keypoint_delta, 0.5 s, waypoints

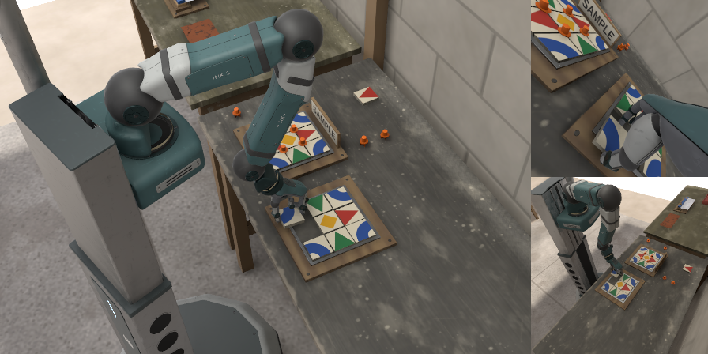R -34 1309 1024, -6 98 -16, 91 12 39, 34, tips 15 13 124, 15 79 125, 6 45 63. Base. Camera 1340, -6 75 66, 100 7 0

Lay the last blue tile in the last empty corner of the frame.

R490496497510505501525498507t500495500i500506500
